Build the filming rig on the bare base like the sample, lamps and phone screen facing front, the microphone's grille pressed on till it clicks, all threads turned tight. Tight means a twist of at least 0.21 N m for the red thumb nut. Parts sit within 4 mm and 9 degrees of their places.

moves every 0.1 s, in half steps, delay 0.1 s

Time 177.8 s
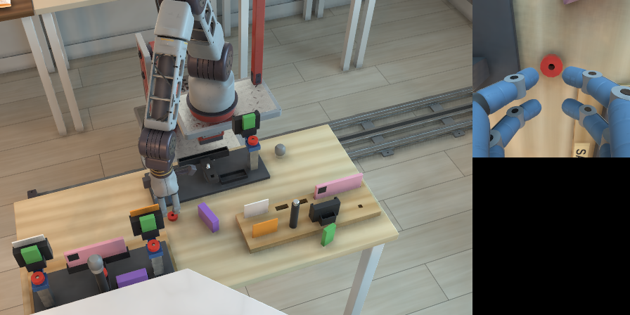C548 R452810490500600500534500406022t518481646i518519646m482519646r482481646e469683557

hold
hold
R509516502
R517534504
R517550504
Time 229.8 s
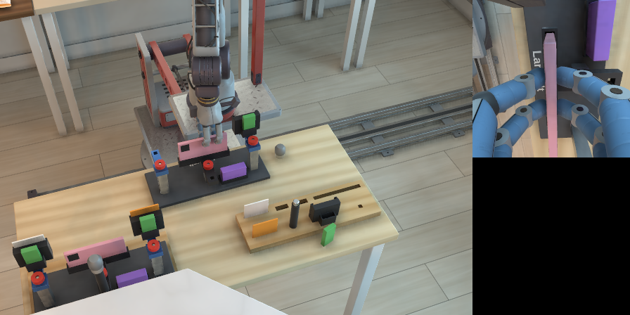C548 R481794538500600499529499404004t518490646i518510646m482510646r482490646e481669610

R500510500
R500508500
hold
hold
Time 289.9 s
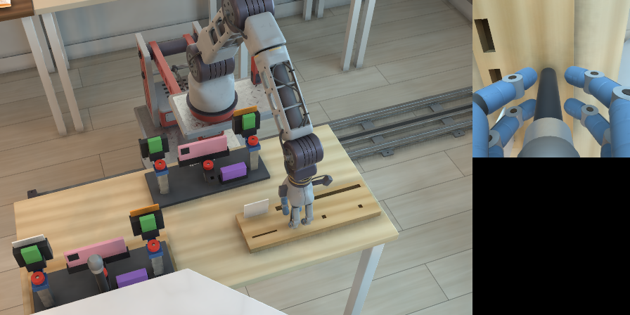C548 R540808478500600499528499404026t519479646i518521647m482521647r482479647e508690550

R498498503
R499478502
R499454502
R500436500
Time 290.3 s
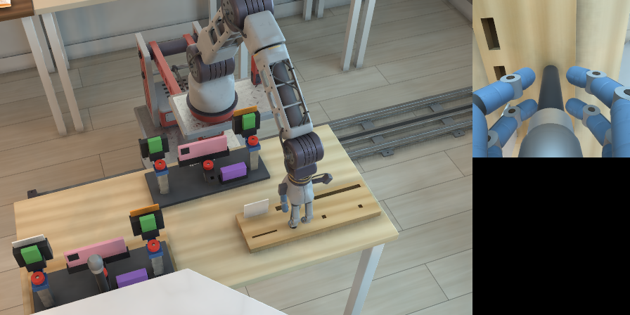C548 R539804478500600500528500404029t519477646i518523647m482523647r482477647e507689551

R500432500
R500438500
R500448500
R500460500
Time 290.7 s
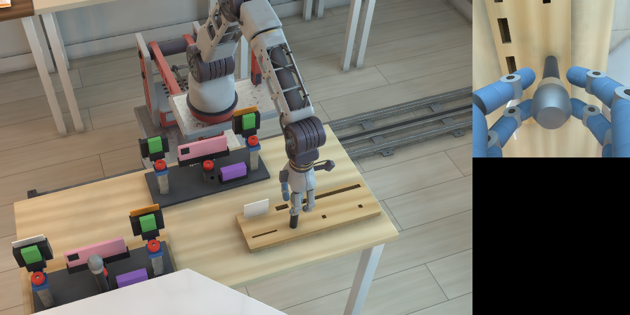C548 R539792478500600500528500404030t519477646i518523647m482523647r482477647e506686555

R500480500
R500492500
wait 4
R500498500t500503500i500496500m500496500r500504500
R500494500t500505500i500494500m500494500r500506500
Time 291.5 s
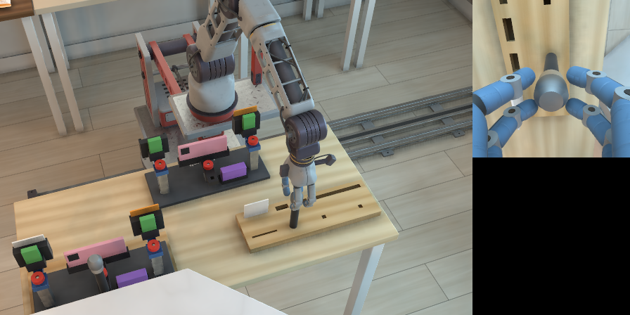C548 R539789478500600500528500404029t519477646i518523647m482523647r482477647e505685557

Rm500494500
Rt500505500i500494500m500494500r500506500
Rt500505500i500494500m500494500r500506500
Ri500494500m500494500r500506500
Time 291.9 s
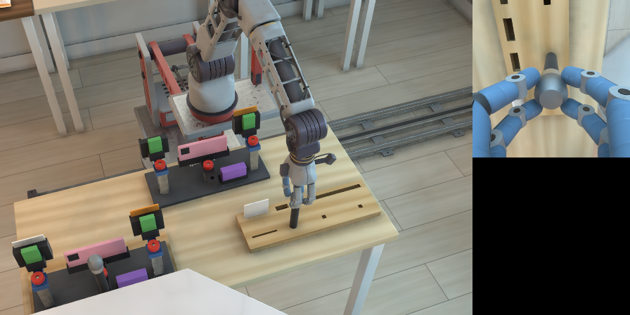C548 R539788478500600500528500404017t519484646i518516647m482516647r482484647e505685557

Rt500501500i500498499m500498499r500502499
Rt500505498i500491496m500491496r500509496
Rt500511495i500483492m500484492r500516492
Rt500514494i500479491m500480491r500520491
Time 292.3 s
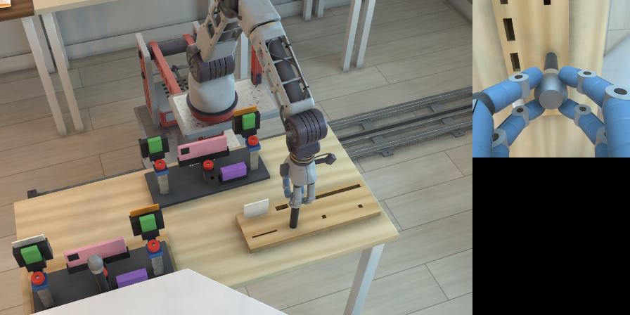C548 R539788478500600500528500404013t519485646i518514647m482513646r482487646e505685557

Ri500481491m500483492
Rm500484493
Rt499511495m500484492
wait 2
R500492500t499509496i500484493m500487494r500515493
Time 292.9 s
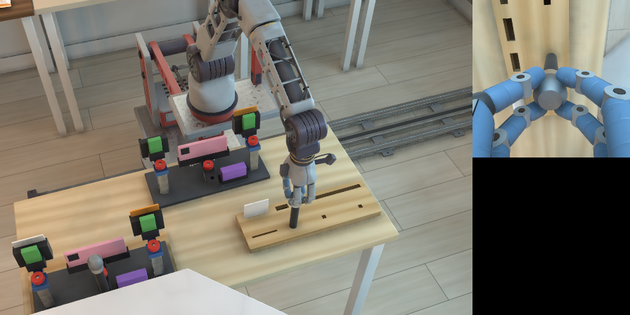C548 R539788478500600500528500404009t520487646i518512646m482510645r482488646e505685557

R500486500t499508497i500486494m500489495r500513494
R500480500t499507497i500488495m500490496r500512495
R500482500t499506497i500489495m500491496r500511495
R500482500i500489496r500510496
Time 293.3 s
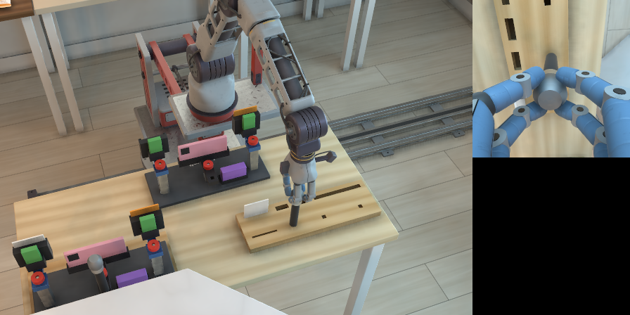C548 R539785478500600500528500404010t520487646i518513646m482510645r482488646e504684558

R500484500t499506498i500490496m500492497
R500486500
R501488498t499505498r500509496
Rm500493497
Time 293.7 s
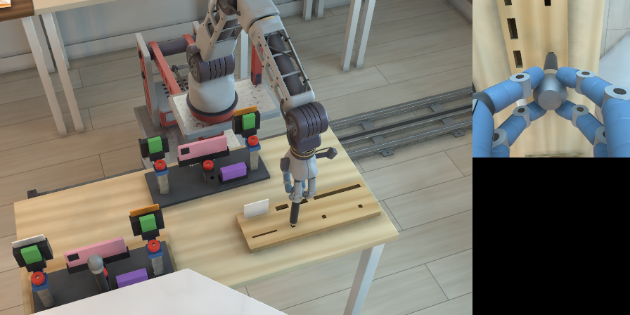C548 R539782478500600500528500404010t519486646i518513646m482510646r482488646e504684559

Ri500491497r500509497
hold
hold
R499482502
R496462502
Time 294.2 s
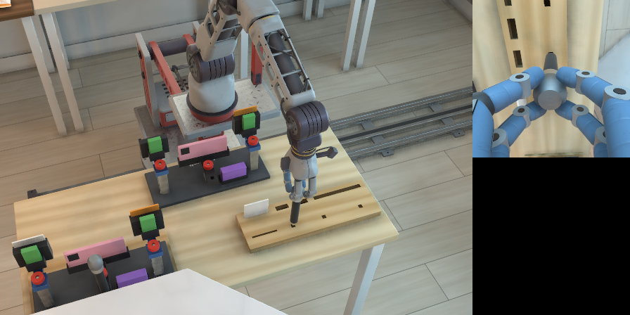C548 R540782478500600500528500404011t519486646i518513646m482510646r482488646e504683559

R485446509
R472446516500502500500
R453446529
R436456538
